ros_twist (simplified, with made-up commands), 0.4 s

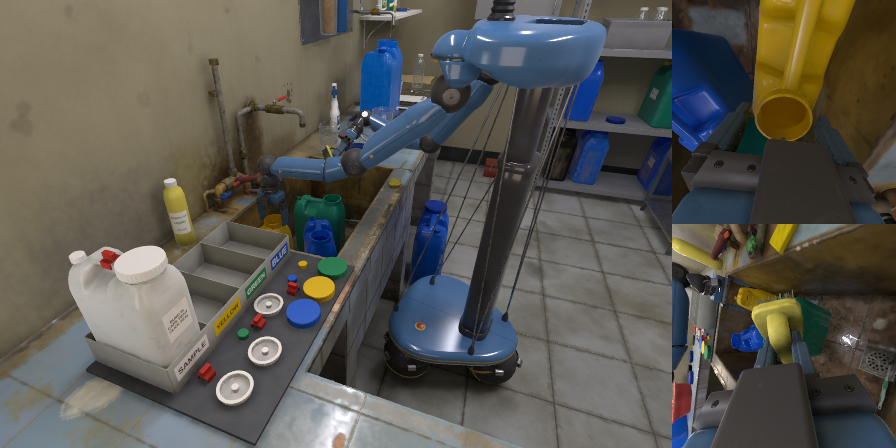R 625 16 405, 21 79 -58, 52 -59 -62, 24. L 628 444 284, 0 0 -100, 99 11 0, 94. Base. Camera -277 1327 1039, 48 -70 -53, -83 -56 -1

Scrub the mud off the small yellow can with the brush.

right_twist: {linear: {x: 0.000, y: 0.000, z: 0.000}, angular: {x: 0.00, y: 0.00, z: 0.00}}
right_gripper: {position: 0.014}
left_twist: {linear: {x: 0.000, y: 0.001, z: -0.036}, angular: {x: 0.00, y: 0.01, z: 0.00}}
left_gripper: {position: 0.054}
cmd_vel: {linear: {x: 0.000, y: 0.000}, angular: {z: 0.000}}
